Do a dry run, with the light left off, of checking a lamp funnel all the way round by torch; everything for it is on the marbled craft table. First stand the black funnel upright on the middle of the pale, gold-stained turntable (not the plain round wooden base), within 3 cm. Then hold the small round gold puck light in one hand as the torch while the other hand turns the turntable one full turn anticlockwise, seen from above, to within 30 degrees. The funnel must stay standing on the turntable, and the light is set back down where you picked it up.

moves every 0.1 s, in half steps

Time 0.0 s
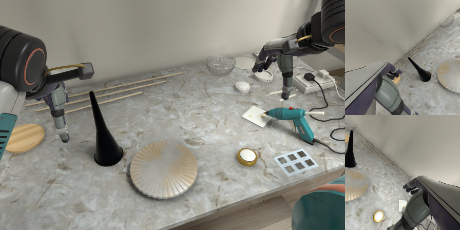C542 R553590377500600500468500595093t515490622i521603619m504605623r487605619l472601598e639572352 L439588345500600500532500405093t515510622i521397619m504395623r487394619l472398598e427590259

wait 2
Li501500500r500508502l500502501
Li502500500m501500500r500536501l501519507
Li502500500m502500500r501558485l504543503
Lr503560464l509560482
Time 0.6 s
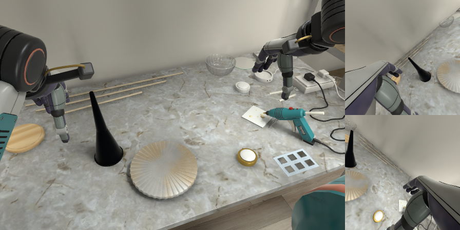C542 R553590377500600500468500595093t515490622i521603619m504605623r487605619l472601598e639572352 L439588345500600500532500405093t515510622i523397619m505395623r487431620l473419605e427590259

Lr504537462l509547467
Lr503515473l507525471
Ll502505487
Lr500501494l502502494
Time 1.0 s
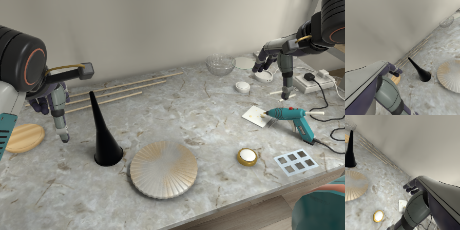C542 R553590377500600500468500595093t515490622i521603619m504605623r487605619l472601598e639572352 L439588345500600500532500405093t515510622i523397619m506395623r491468581l481467574e427590259

L496508505502498495500t500496500i500503501m500504500r500501497l501501497
L489520515507496488500t500493500i500506502m500507500
L482534527513492481500t500490500i500509503m500510500
R501498498 L476546535515490476500t500495500i500508502m500505500
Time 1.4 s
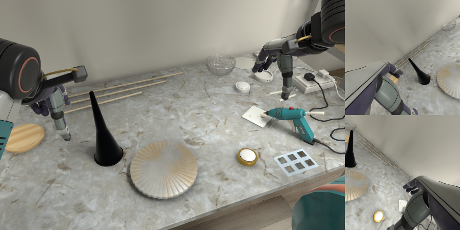C542 R553590377500600500468500595093t515490622i521603619m504605623r487605619l472601598e639573352 L438593349508600505536502407086t515503622i523402621m506402623r491469578l481468571e427593257

R501498498 L472554538517488472500t500495500i500503501m500505500
L472556540519488471500t500498500i500499500m501500500
L472556540520488469500t500489500i500504501m500506500r500500498l501500499
L473558543520488469500t500499500i500501500m500502500r500500499l501500500
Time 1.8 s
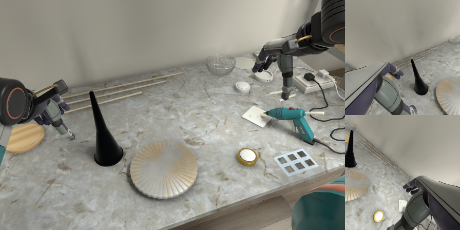C542 R553590377500600500468500595093t515490622i521603619m504605623r487605619l472601598e639572352 L432605358529594520544505411076t515497622i523406622m506406623r491469578l481468571e426599253

L473558543520488469500t500495500i500503501m500503500l501500500
L473558541518488469500t500503500i501500500m500499500r500500501
L472558540517488470500
L473558543519486471500i500499500
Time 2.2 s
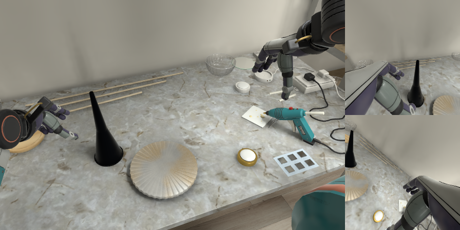C542 R553590377500600500468500595093t515490622i521603619m504605623r487605619l472601598e639572352 L426617368547581535553506416073t515496622i524408622m506408623r492469578l482468571e426606252

L475558542519486471500e502526505
L476558540520488469500e503526508
L478550534520488469500
L486542527517488470500
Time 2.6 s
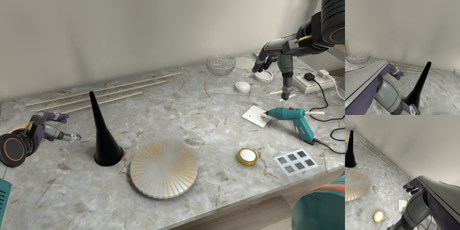C542 R553590377500600500468500595093t515490622i521603619m504605623r487605619l472601598e639573352 L421629378560562551562504422075t515497622i524408622m506407623r492469578l482468571e426612254

L495546531516488474500
L502560540513490480500
L510562542510492482500
L517548531507494488500
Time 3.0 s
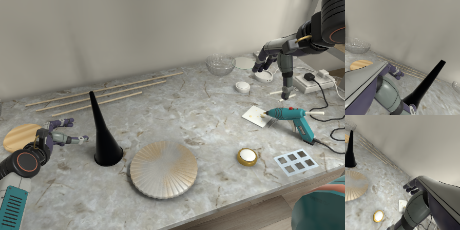C542 R553590377500600500468500595093t515490622i521603619m504605623r487605619l472601598e639573352 L422641386565546561568500427075t515497622i524407622m506407623r492469578l482468571e429621260

L514524517505496493500
L507508505
hold
hold
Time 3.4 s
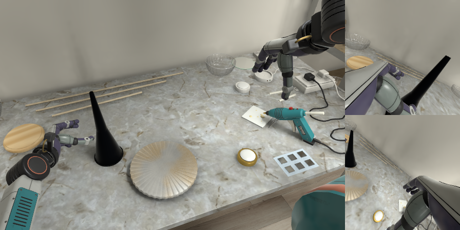C542 R553590377500600500468500595093t515490622i521603619m504605623r487605619l472601598e639572352 L423644388565542563569500428075t515497622i524407622m506407623r492469578l482468571e430623261

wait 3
L503498499
hold
hold
L502498501t500499500
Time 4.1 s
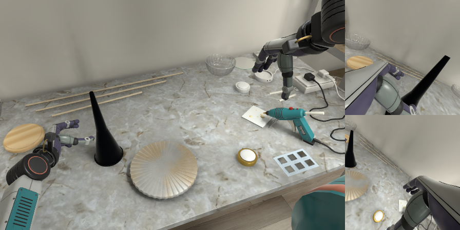C542 R553590377500600500468500595093t515490622i521603619m504605623r487605619l472601598e639572352 L424644388565543563569500428075t515497622i524407622m506407623r492469578l482468571e430623261

L512500512t500496500i500504501m500504500
L526504525t500495500i500505501m500505500
L536504533i500505501m500505500
L539500535t500497500i500503500m500505500
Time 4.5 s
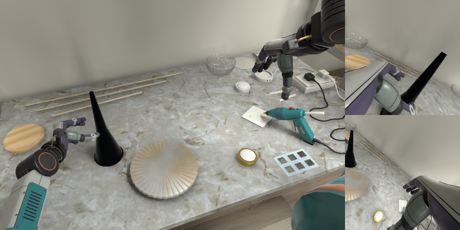C542 R553590377500600500468500595093t515490622i521603619m504605623r487605619l472601598e639572352 L427645392565543563569500428067t515493622i524412623m506411623r492469578l482468571e430623265

L535498531i500502500m500505500
L526498525t500498500i500503500e504492521
L514498513t500498500i500503500e501492512
Lt500501500i501500500e501498503
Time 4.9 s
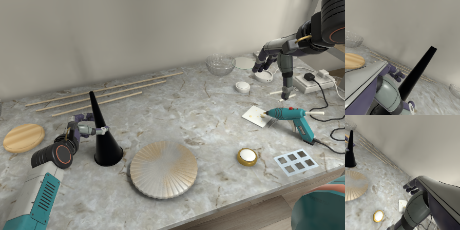C542 R553590377500600500468500595093t515490622i521603619m504605623r487605619l472601598e639572352 L434645398565543563569500428060t515490622i523415623m506416623r492469578l482468571e431622270

Lt500491499i500504500m500506499r500500498l501500499
Lt499500500i500500499m501500500r500500499l500499500
Lt500497500i500503500m500501500
Lt500498500i500504500m500502500
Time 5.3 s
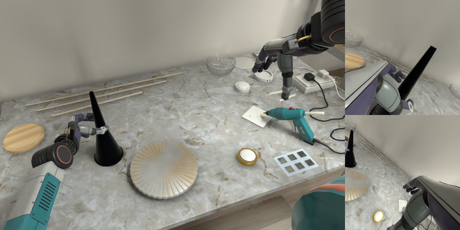C542 R553590377500600500468500595093t515490622i521603619m504605623r487605619l472601598e639572352 L434645399565543563569500428055t515487622i524417623m507418623r492469578l481468570e431622270

Li500506500m500505500
Lt500497500i500505500m500505500
Lt500497500i500505500m500505500
Li500505500m500505500
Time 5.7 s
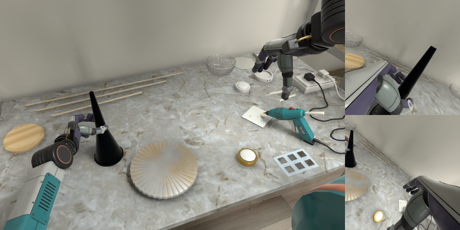C542 R553590377500600500468500595093t515490622i521603619m504605623r487605619l472601598e639572352 L434645398565543563569500428044t515483622i524424623m506424623r492469578l481467570e431622270

Lt500498500i500505500m500505500
Lt500497500i500504500m500505500
Lt500496500i500504500m500505500
Lt500495500i500504500m500505500
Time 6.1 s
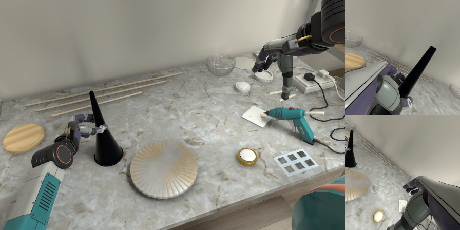C542 R553590377500600500468500595093t515490622i521603619m504605623r487605619l472601598e639572352 L434645398565543563569500428035t515480622i524430623m506431623r492469578l481467570e431622270

Lt500495500i500504500m500505500
Lt499495500i500504500m500505500
Lt499500500i500505500m500499500
L500500500i500505500m500499500
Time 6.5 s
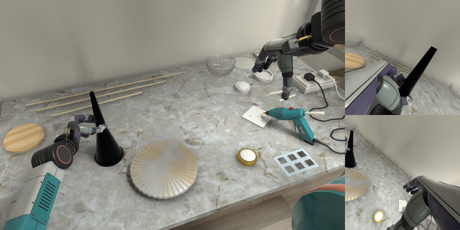C542 R553590377500600500468500595093t515490622i521603619m504605623r487605619l472601598e639572352 L434645398565543563569500428029t515478623i524435623m506433623r492469578l481467570e431622270

Lt500497499i500502500m500502499
Lt501487497i499504499m500507498r500501498l501501499
Lt502479494i499507498m499511496r500501496l502501496
Lt502475492i498510497m499512496
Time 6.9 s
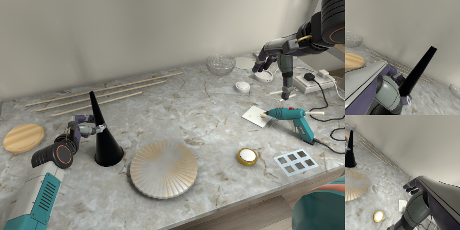C542 R553590377500600500468500595093t515490622i521603619m504605623r487605619l472601598e639572352 L434645399565543563569500428026t515476622i524436623m506434623r492469575l482468568e431622270

Lt502477493r500501496l502500496
Lr500501496l502501496
Lr500501496l501501496
Lr500501496l501501496
Lr500501496l501501496
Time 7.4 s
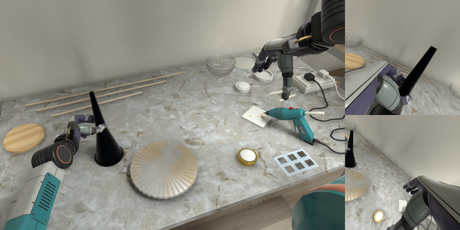C542 R553590377500600500468500595093t515490622i521603619m504605623r487605619l472601598e639572352 L434645399565543563569500428026t515476622i523436623m506435623r492471570l483470561e431622270

L501496498r500501496
L501476498r500501496l500500498
L501450498
L511432496t501478493r500500497l500499499
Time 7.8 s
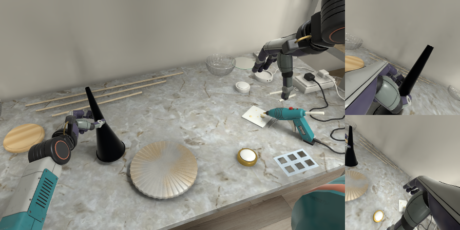C542 R553590377500600500468500595093t515490622i521603619m504605623r487605619l472601598e639572352 L435638398565543563570500428026t515476622i523436623m506435623r492472567l483470558e431620269

L526428490500502500500e489460491
L549448482500514500500e492474488
L570472476500524500500m500512495r500500497
L585490472500528500500
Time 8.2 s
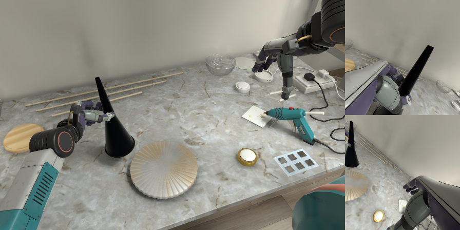C542 R553590377500600500468500595093t515490622i521603619m504605623r487605619l472601598e639572352 L445629395571543557563500422026t515476622i523436623m506435623r492472565l483469557e429615267

L592496469500530500500
L598496466501530498500
L598500466501528498500
L597498468500528500500
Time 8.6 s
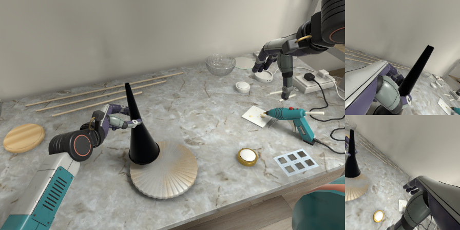C542 R553590377500600500468500595093t515490622i521603619m504605623r487605619l472601598e639572352 L466628387581542540544500410026t515476622i523437623m507435623r492472564l483469557e429617265

L594500469500528500500e502504505
L577504473500524500500
L555512480500518500500
L533524488500510500500
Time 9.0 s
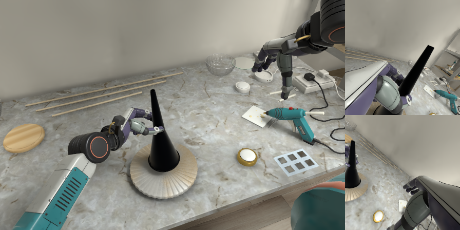C542 R553590377500600500467500595093t515490622i521603619m504605623r487605619l472601598e639572352 L484631381587543525527500404026t515476622i523437623m507435623r492472564l483469557e429619266

L517530490
L509520495
L504508502
hold
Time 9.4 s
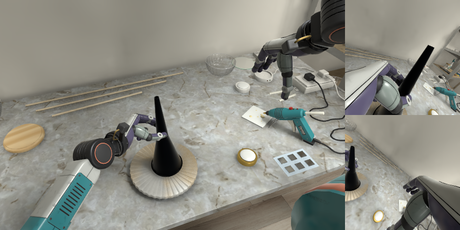C542 R553590377500600500468500595093t515490622i521603619m504605623r487605619l472601598e639572352 L485635381587543524527500404026t515476622i523437623m507435623r492472564l483469557e430621266

hold
hold
hold
hold
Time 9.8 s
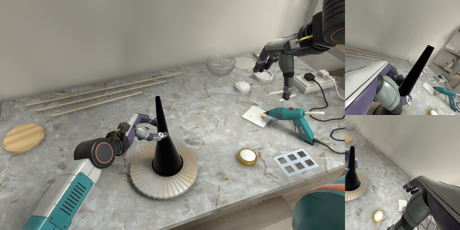C542 R554590377500600500468500595093t515490622i521603619m504605623r487605619l472601598e640572351 L486634381587543524526500403026t515476622i523437623m507435623r492472564l483469557e430621266

L493498497
L492498499
hold
hold
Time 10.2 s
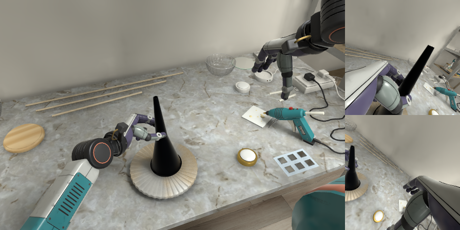C542 R553590377500600500468500595093t515490622i521603619m504605623r487605619l472601598e639572352 L485634381587543524527500404026t515476622i523437623m507435623r492472564l483469557e430621266

L501498498
hold
L504504500498500505500
L506508501498500510500
L506512501499500508500
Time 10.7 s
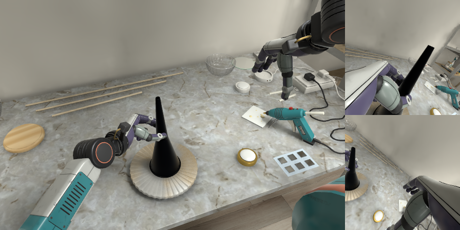C542 R553590377500600500468500595093t515490622i521603619m504605623r487605619l472601598e639572352 L485636381586546524527500404026t515476622i523437623m507435623r492472564l483469557e430620266

L503514499
L500510500499500502500
L500504500
hold
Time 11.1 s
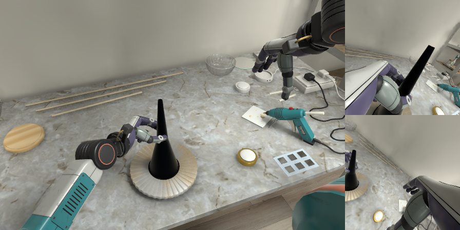C542 R553590377500600500468500595093t515490622i521603619m504605623r487605619l472601598e639572352 L486638381585548523527500404026t515476622i523437623m507435623r492472564l483469557e430620267

hold
R504522506499498502500 Lt501488497i500504499m499506498r500500499l501500500
R508550512498496505500 Lt499500500i500499500m500499500r500500499l500500499
R513574521496494509500 Lt500501500r499500500l500500501
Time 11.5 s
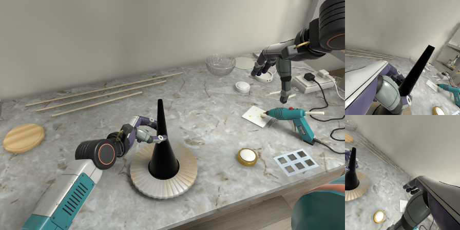C542 R554596379498600499466500594093t515490622i521603619m504605623r487605619l472601598e642576352 L485638381585548523527500404027t515477622i524436623m506434623r493472564l483469557e430620267

R514590523495492511500 L500500500r499500500l500500501
R517598525494492513500 L502500501t500501500i500499500m500499500r500500501
R517600525494492513500e547558482 Lr501500500
R517600527496492514500e542554479 Lt499504500i500495500m500495500
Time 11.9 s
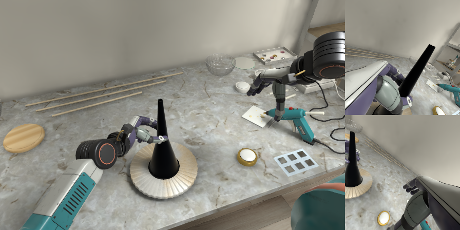C542 R557617384490599494460501592093t515490622i521603619m504605623r487605619l472602598e652590350 L486638381585548523527500404031t516479622i523434623m507432623r493472565l483469557e430620267

R515600526497492512500e537550479 L497496497t499507499i500490500m500490499r499499505l500500502
R515602526495490511500 L481498494t500509500i500487501m500488500r499499506l500499509
R515602526494490513500 L464500488t500509500i500487500m500488500r499500506l500500507
R512602523495494511500 L448500484t500510500i500488500m500489500r500499503
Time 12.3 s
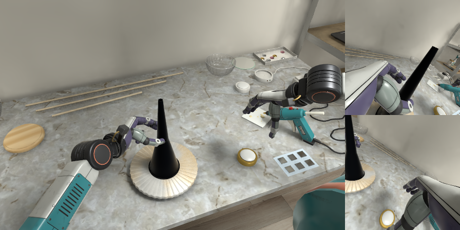C542 R560639390481598490454501589093t515490622i521603619m504605623r487605619l472602598e659601345 L482638380585548523527500404053t515488622i524421623m507420623r492471572l483469563e430620265

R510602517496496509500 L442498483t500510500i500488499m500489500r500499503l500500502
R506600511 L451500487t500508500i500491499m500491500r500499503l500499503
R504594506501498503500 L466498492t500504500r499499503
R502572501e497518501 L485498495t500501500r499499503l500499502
